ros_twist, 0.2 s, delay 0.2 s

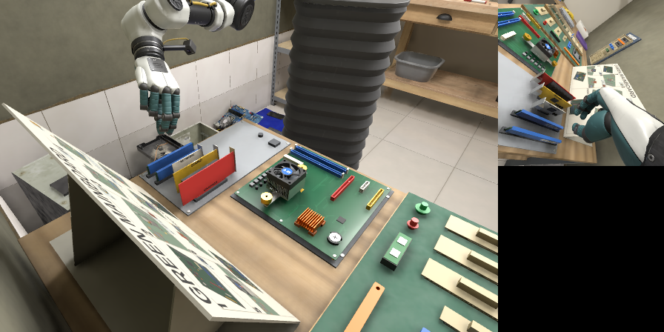R 609 -320 114, 38 -2 -93, 58 79 22, 14, tips 15 32 125, 24 61 126, 6 61 125, -10 40 66, -22 39 59. Base. Camera 1068 13 441, -75 -23 -62, -30 95 1

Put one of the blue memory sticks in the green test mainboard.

twist: {linear: {x: -0.045, y: -0.019, z: -0.052}, angular: {x: -0.04, y: -0.08, z: 0.39}}
gripper: {position: 0.014}
thumb: {thumb_x: 0.000, thumb_y: 0.000, thumb_z: 0.000}
index: {index_x: 0.000, index_y: 0.000, index_z: 0.000}
middle: {middle_x: 0.000, middle_y: 0.000, middle_z: 0.000}
ring: {ring_x: 0.000, ring_y: 0.000, ring_z: 0.000}
little: {little_x: 0.000, little_y: 0.000, little_z: 0.000}
cmd_vel: {linear: {x: 0.000, y: 0.000}, angular: {z: 0.00}}
